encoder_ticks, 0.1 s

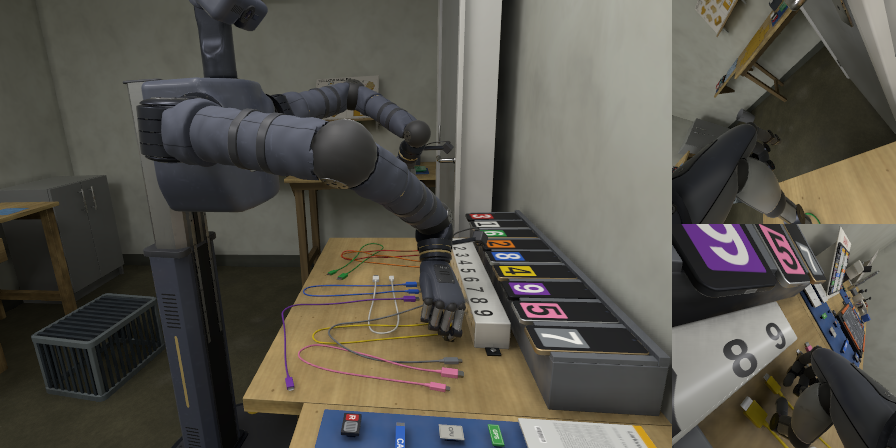R joints 85 16 -119 83 -108 90 -45, 522 -149 3, -20 -2 -98, 42 -91 -7, 7, tips 18 31 106, 18 63 107, 7 43 74, -10 40 66, -21 39 59. L joints 113 63 -130 112 -94 106 -28, 389 413 144, -18 -7 -98, 34 -94 0, 71, tips 15 12 123, 15 -104 124, 6 -43 74, -10 -40 67, -21 -39 60. Torso joints 701. Base. Camera 535 -877 432, -26 93 -28, 97 25 -5
3012,2230,697,2994,815,3075,1531,7,18,31,106,18,63,107,7,43,74,-10,40,66,-21,39,59,3329,2762,571,3317,974,3252,1724,71,15,12,123,15,-104,124,6,-43,74,-10,-40,67,-21,-39,60,701,0,0,2048

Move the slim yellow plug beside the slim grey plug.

3004,2228,694,2987,809,3068,1534,7,18,31,107,18,63,108,7,43,74,-10,40,66,-21,39,59,3329,2762,571,3316,974,3252,1724,72,15,12,123,16,-106,124,6,-43,74,-10,-39,67,-21,-39,59,701,0,0,2048
